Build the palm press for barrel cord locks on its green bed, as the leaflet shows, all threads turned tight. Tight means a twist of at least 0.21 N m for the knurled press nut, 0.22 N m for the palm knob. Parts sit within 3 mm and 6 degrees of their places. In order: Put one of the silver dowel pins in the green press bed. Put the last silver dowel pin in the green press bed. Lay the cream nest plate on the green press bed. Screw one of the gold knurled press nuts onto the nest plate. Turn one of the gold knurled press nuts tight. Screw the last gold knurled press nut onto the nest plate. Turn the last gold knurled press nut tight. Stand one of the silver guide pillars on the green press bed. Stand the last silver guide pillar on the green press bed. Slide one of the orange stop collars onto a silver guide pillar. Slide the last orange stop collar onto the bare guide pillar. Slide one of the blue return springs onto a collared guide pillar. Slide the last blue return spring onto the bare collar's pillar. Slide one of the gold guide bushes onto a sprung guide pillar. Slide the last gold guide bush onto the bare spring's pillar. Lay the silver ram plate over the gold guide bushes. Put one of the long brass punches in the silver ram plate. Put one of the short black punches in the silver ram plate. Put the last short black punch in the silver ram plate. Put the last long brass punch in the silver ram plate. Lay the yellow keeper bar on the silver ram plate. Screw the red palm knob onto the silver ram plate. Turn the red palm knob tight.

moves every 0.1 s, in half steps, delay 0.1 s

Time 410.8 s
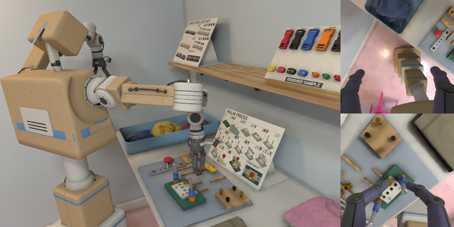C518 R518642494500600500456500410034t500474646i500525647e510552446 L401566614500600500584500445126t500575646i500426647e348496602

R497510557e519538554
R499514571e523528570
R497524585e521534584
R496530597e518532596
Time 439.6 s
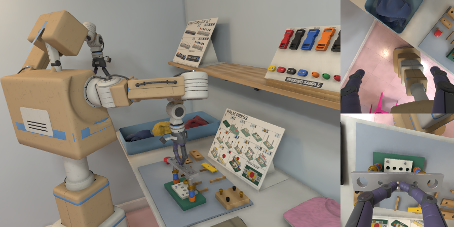C518 R500640510500600500456500590001t500493645i500510645e516548465 L402566614500600500584500445126t500575646i500426647e348496603

hold
hold
R498496500
hold
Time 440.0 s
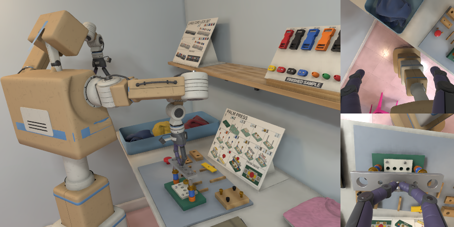C518 R500640510501600500459501591001t500493645i500510645e517548466 L402566614500600500584500445126t500575646i500426647e348496603

R496502499504500500500
R495508495506500497500
R495512495506500497500
R496512499
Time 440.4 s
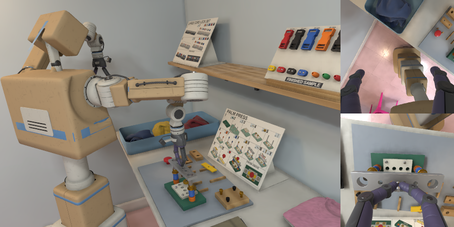C518 R500641510501600501459499591001t500493645i500510645e516549464 L402566614500600500584500445126t500575646i500426647e348496603

R496518499
R498520500
R498516500
R498508500
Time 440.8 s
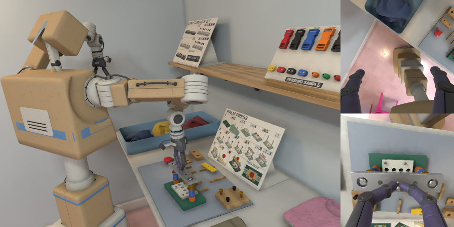C518 R499646509502600503459498591001t500493645i500510645e516551464 L402566614500600500584500445126t500575646i500426647e348496603

hold
hold
hold
hold
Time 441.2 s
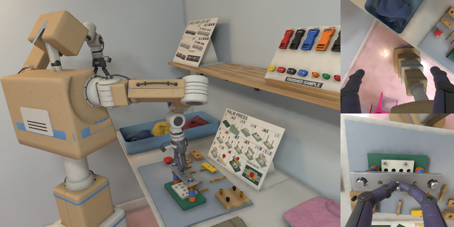C518 R500648509502600503459498591001t500493645i500510645e516552465 L402566614500600500584500445126t500575646i500426647e348496603

hold
R496494500
hold
hold
R496496500
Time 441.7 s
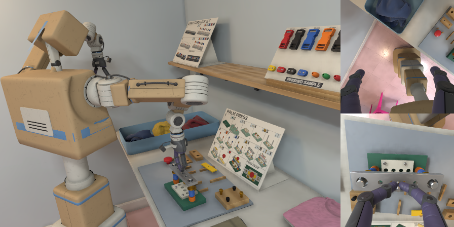C518 R499648509502600503459498591001t500493645i500510645e516551465 L402566614500600500584500445126t500575646i500426647e348496603

hold
hold
R498500498
R498504498
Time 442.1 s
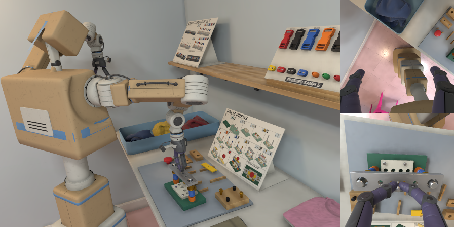C518 R499648510502600503459498591001t500493645i500510645e516551465 L402566614500600500584500445126t500575646i500426647e348496603

R498504498
R496502500
R496502500
R498502498
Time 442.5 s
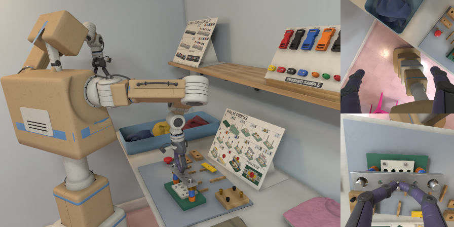C518 R499649509502600503459498591001t500493645i500510645e517552466 L402566614500600500584500445126t500575646i500426647e348496603

R498502498
R498496498
hold
hold
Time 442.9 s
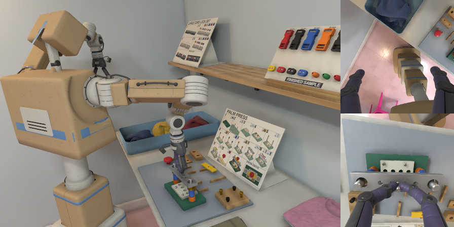C518 R499650510502600503459498591000t500493644i500510645e516552466 L401566614500600500584500445126t500575646i500426647e348496603

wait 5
R498498498
hold
R498500498
hold
R498498498
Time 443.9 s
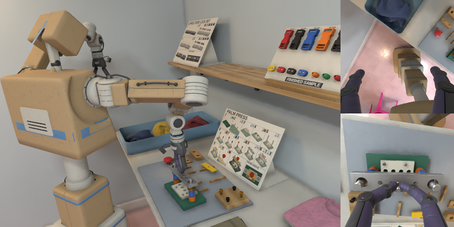C518 R499650509502600503459498591000t500493644i500510645e516552465 L401566614500600500584500445126t500575646i500426647e348496603

R498496498
R498494498
R496494499
R494494501
R494494503
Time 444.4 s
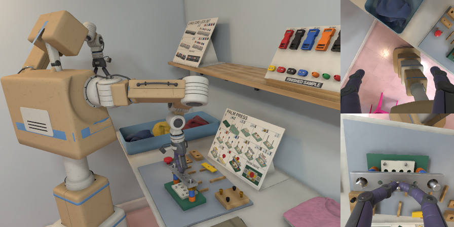C518 R499650509502600503459498591000t500493644i500510645e516552465 L402566614500600500584500445126t500575646i500426647e348496603

hold
R498498502
R498500500
R498500500
